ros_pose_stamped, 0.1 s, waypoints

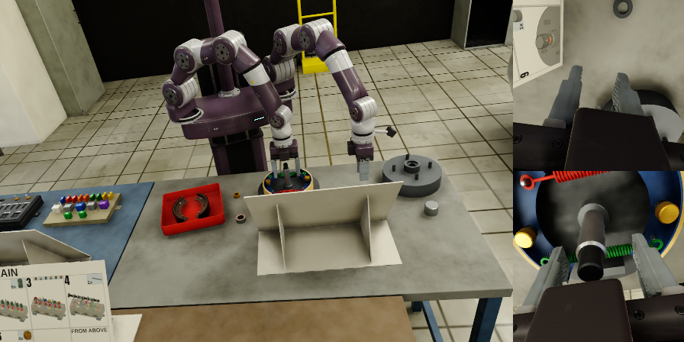R 329 110 959, 0 0 -100, -29 -96 0, 71. L 514 315 1012, 0 0 -100, -96 29 0, 36. Base. Camera 1500 -162 1773, -83 12 -55, 23 96 -15
right_pose: {position: {x: 0.3295, y: 0.1104, z: 0.9593}, orientation: {x: 0.989, y: -0.145, z: 0.001, w: 0.001}}
right_gripper: {position: 0.0707}
left_pose: {position: {x: 0.5142, y: 0.3153, z: 1.0122}, orientation: {x: -0.596, y: 0.803, z: -0.002, w: 0.000}}
left_gripper: {position: 0.0357}
base: {forward: 0.0000, left: 0.0000, turn_left: 0.000}

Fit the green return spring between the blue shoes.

right_pose: {position: {x: 0.3294, y: 0.1112, z: 0.9575}, orientation: {x: 0.990, y: -0.143, z: -0.007, w: -0.002}}
right_gripper: {position: 0.0607}
left_pose: {position: {x: 0.5149, y: 0.3148, z: 1.0115}, orientation: {x: -0.596, y: 0.803, z: -0.002, w: 0.000}}
base: {forward: -0.0001, left: -0.0005, turn_left: 0.000}
